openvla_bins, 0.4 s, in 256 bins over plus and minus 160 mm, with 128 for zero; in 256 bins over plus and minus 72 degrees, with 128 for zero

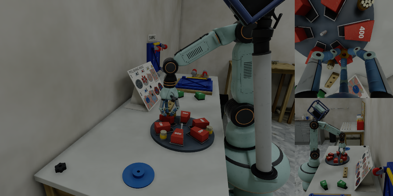R 110 80 906, 1 93 37, -92 -14 36, 22, tips 0 -18 146, 17 10 146, -16 9 146. Base. Camera 499, 0 -93 -36

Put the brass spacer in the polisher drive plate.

174 144 107 128 124 127 13 128 128 128 128 128 128 128 128 128 128 128 128
